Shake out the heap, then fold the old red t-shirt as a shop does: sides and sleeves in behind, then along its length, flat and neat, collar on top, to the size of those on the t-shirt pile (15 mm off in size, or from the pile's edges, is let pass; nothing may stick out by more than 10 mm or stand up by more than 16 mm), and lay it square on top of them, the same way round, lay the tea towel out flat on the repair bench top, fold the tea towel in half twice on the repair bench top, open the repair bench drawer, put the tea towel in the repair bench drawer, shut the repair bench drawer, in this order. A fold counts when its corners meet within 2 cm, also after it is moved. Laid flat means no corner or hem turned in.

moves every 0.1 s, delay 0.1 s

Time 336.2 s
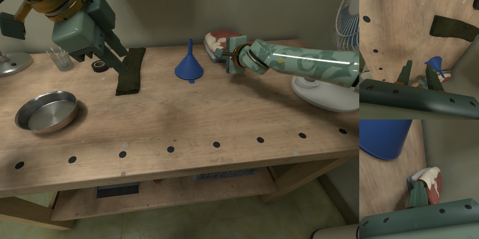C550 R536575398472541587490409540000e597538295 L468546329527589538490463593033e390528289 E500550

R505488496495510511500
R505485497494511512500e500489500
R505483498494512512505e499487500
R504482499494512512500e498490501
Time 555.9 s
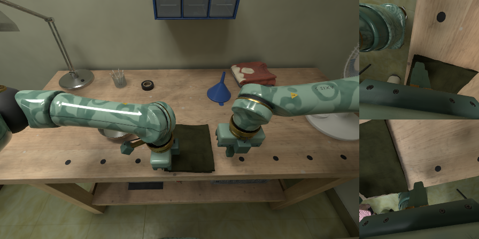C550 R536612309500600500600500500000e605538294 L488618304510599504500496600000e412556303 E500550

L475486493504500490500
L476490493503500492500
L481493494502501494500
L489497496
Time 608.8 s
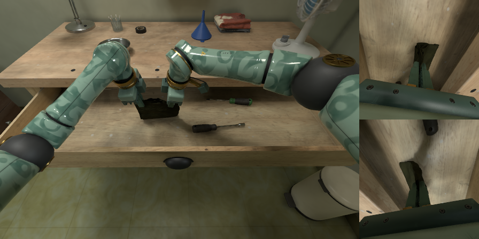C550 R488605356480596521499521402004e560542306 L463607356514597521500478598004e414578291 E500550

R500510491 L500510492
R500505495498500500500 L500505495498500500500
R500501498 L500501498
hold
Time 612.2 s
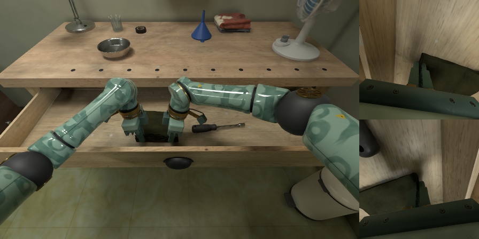C550 R488629333479597485500484401004e559558303 L463630334514598485500515599004e413586284 E500550

hold
R500500499500500500510 L500499500500501500507
R501500499500501500518 L500499500500501500518
hold
R500499499500500500514 L500500499499500500514
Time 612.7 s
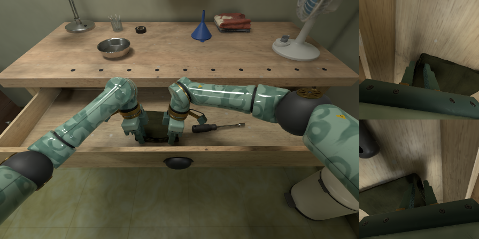C550 R488629333479597485499484401022e559558303 L463630334514598485501515599022e413586284 E500550

R500498499 L500499499
R500497500500500499514 L500497500500500500514
R500496500 L500496500
R500495499 L500495500
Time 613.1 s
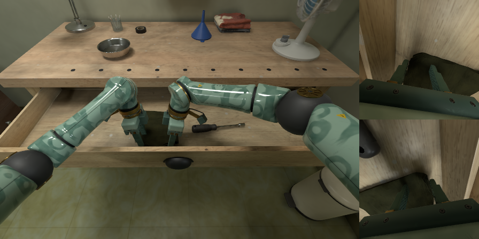C550 R488628333480597485499484401050e559558303 L463630334514598484501516599050e413586284 E500550

R500495500501500500500 L500495500501500500500
R500495500502500501500 L500495500
R500494500 L500495500501500500500
R500494501501500500500 L500494500502500500500
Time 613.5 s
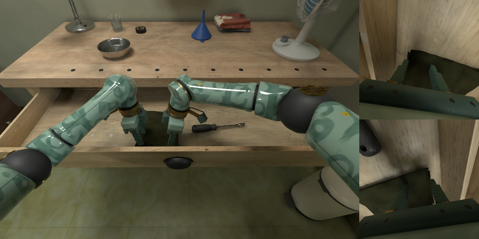C550 R488627333479597486499486401050e560557304 L463628334514598485501515599050e412585285 E500550

R500494501502500500500 L500494500
R500494500 L500494500501500500500
L500496500501500500500
L500498500
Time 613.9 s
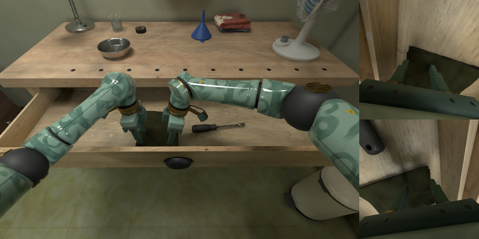C550 R488624334479597488499488401050e561555304 L463626334514598487501513599050e411584285 E500550

hold
hold
R502488501502500500503
R504476504504500500505
R506471505504500499500
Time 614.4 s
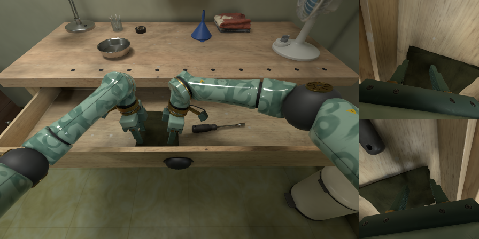C550 R488624333479597488499488401050e562554304 L463625334514598487501513599050e411584285 E500550

R506472505504500499500
R505473505504499500500
R505473505504499500505
R505472505504500500500
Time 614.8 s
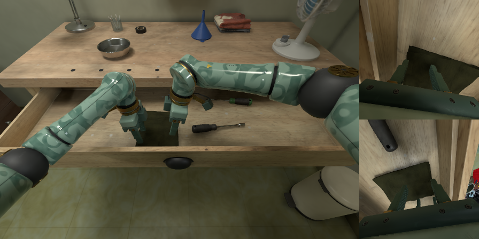C550 R491610336480598496499495400055e566546305 L463625334514598487501513599050e411584285 E500550

R505474505503500500500
R503484503502500500500
hold
hold
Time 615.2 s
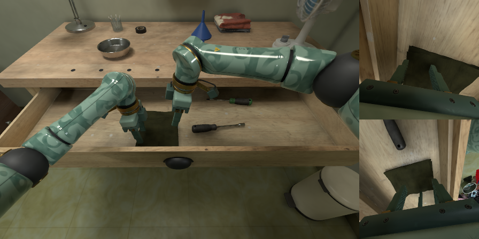C550 R493600338479598500500500400060e569540305 L463625334514598487501513599050e411584285 E500550

hold
L499502501503500503509
L498505502505500505518
L499506503506500506500
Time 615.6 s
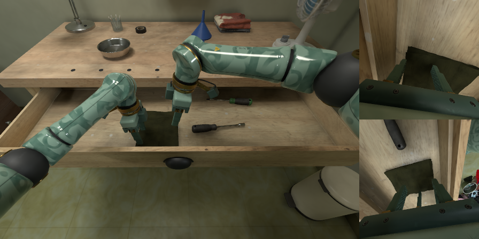C550 R493600338480598500500500400060e569540305 L462626335511599490501510599068e411584285 E500550

L499505503506500506510
L498505503506500506500
R500499499 L498505503505500506500
L499503502503500504500
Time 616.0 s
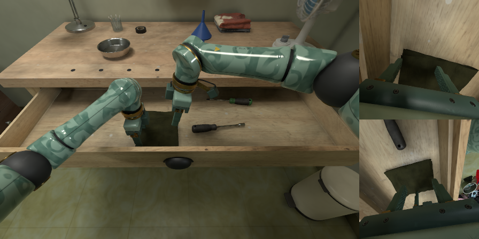C550 R492600338480598500500500400060e569540305 L462629336502600498500502600078e412586284 E500550

L500500501
hold
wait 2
L501501500
L501503501
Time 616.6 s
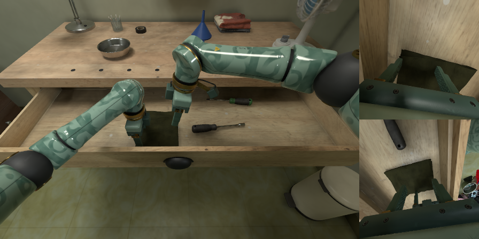C550 R492600338480598500500500400060e569540305 L462629337500600500500500600078e413586284 E500550

L501504501e505505498
L501504501
L501504500
L499504501
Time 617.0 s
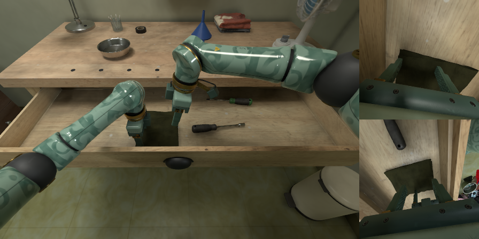C550 R493600338480598500500500400060e569540305 L462631337500600500500500600078e414587284 E500550

L499504501
L499504500
L499503500
L499503500
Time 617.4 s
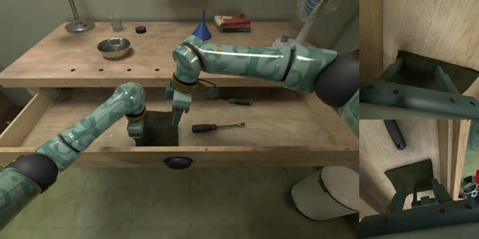C550 R493600338480598500500500400060e569540305 L462633338500600500500500600078e415588283 E500550

L500503499
L500503499
L500499500
hold
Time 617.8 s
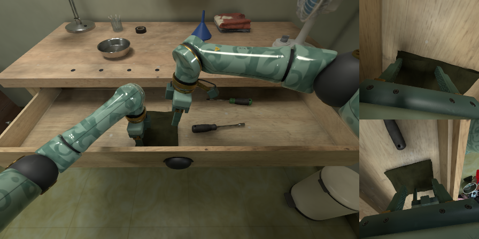C550 R492600338480598501500500400060e569540305 L462634338500600500500500600078e415588283 E500550

hold
L500500499
hold
hold
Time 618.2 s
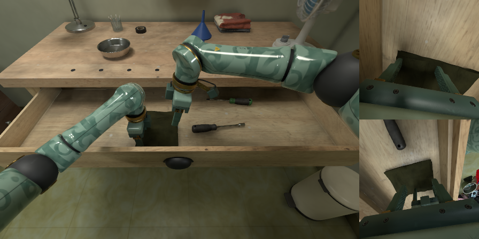C550 R492600338480598500500500400060e569540305 L462634338500600500500500600078e415588283 E500550

L500496499
L500493499500501500500
L500491500
L500491500
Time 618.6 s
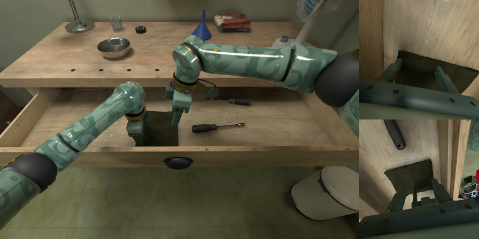C550 R492600338480598500500500400060e569540305 L462632338500600500501500600078e414588283 E500550

L500491500
L500491501500500499500
L500491503
L500492503
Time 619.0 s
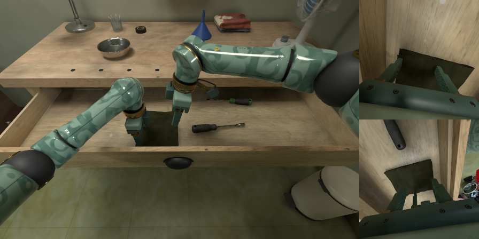C550 R492600338480598500500500400060e569540305 L461628338501600500501500600078e414586284 E500550

L501495501
L500498500
hold
hold
L504502498
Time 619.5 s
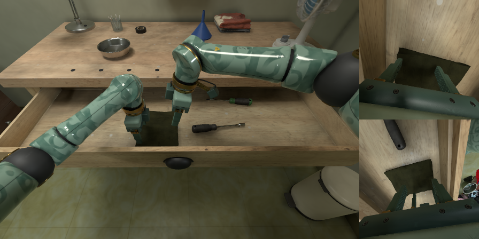C550 R493600338480598500500500400060e569540305 L461627339501600500501500600078e414585285 E500550

L508506497
L509507497500500501500
L508506497
L505505498
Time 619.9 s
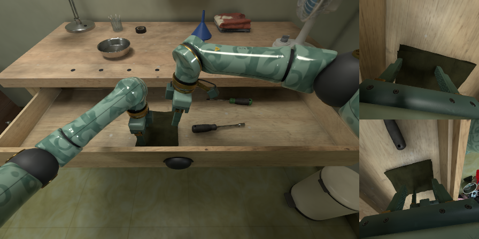C550 R493600338480598500500500400060e569540305 L464629338500600500501500600078e415586285 E500550

L503505499
L502505499
L501504499
L500503500
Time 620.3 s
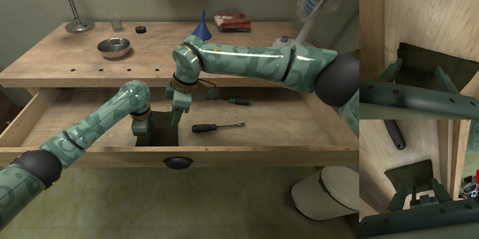C550 R492600338480598500500500400060e569540305 L466631338500600500501500600078e417587285 E500550

L500503500
L500502499
L500501499
L499501500
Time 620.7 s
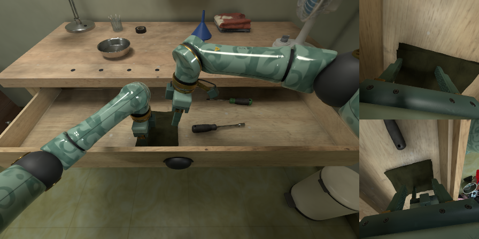C550 R492600338480598500500500400060e569540305 L466633338500600500501500600078e417587285 E500550

hold
L498500500
L498499500
L497499501
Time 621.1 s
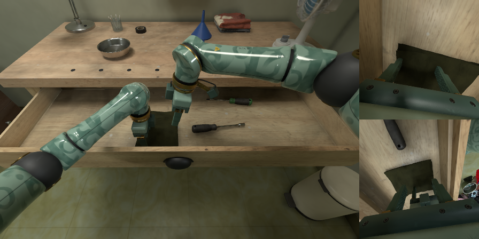C550 R492600338480598500500500400060e569540305 L465633338500600500501500600078e417588284 E500550

L497499501
L496500501
L496500501
hold
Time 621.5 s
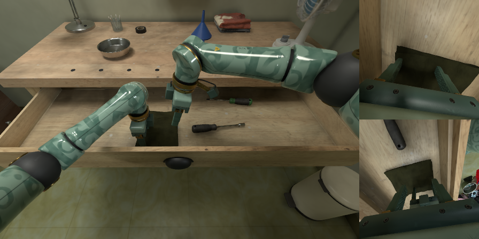C550 R492600338480598500500500400060e569540305 L464633339500600500501500600078e416587284 E500550

L500499500
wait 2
L500500499500499500500
hold
L500501500
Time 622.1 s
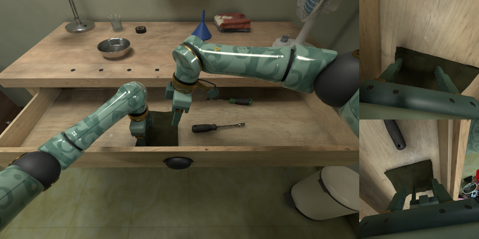C550 R493600338480598500500500400060e569540305 L464633339500600500500500600078e416587284 E500550

L499500500
L499500500
hold
L498500500
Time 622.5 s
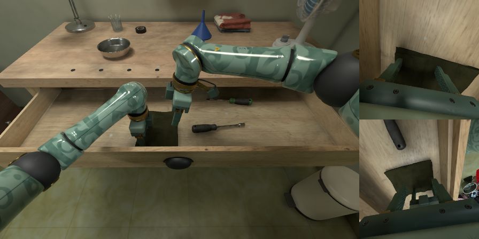C550 R493600338480598500500500400060e569540305 L463634339500600500500500600078e416587284 E500550

L497499500
L497499501
L497499501
hold
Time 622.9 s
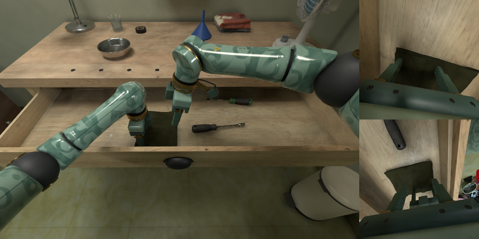C550 R493600338480598500500500400060e569540305 L462633339500600500500500600078e416587284 E500550

L499500500
hold
hold
L500494499
L500490499
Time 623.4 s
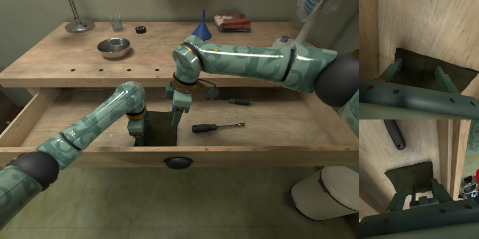C550 R492600338480598500500500400060e569540305 L462634340500600500500500600078e415587284 E500550

L500491500
L501493499
L502496499
L503498498
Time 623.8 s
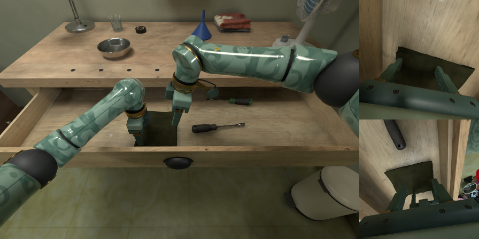C550 R493600338480598500500500400060e569540305 L462630339500600500500500600078e415586285 E500550

L505499497
L506500497
L504500498
hold
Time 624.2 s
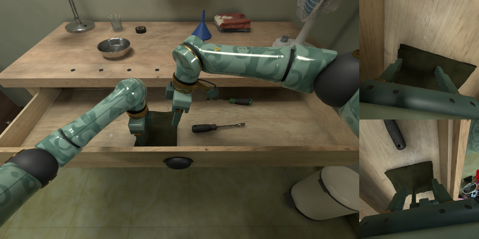C550 R493600338480598500500500400060e569540305 L464630339500600500500500600078e415586285 E500550

L501499499
hold
L500500500
L500503500
L500505499
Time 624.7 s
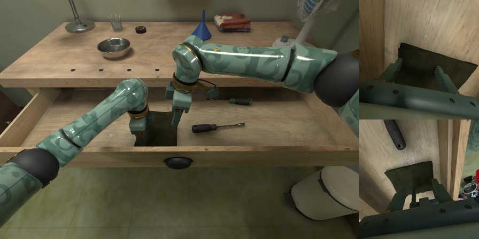C550 R492600338480598500500500400060e569540305 L464630339500600500500500600078e416586285 E500550

L500505499501501500500
L501505500
L501504500e504505497
L500502500
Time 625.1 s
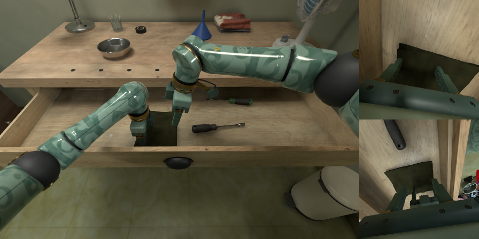C550 R493600338480598500500500400060e569540305 L464633338500600501501499600078e416587285 E500550

L499501500
hold
L499500500
L498499500
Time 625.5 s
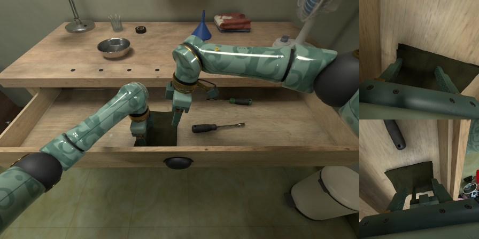C550 R493600338480598500500500400060e569540305 L464633339500600501501499600078e417588284 E500550

L497499501
L496499501
L496500501
L496500501
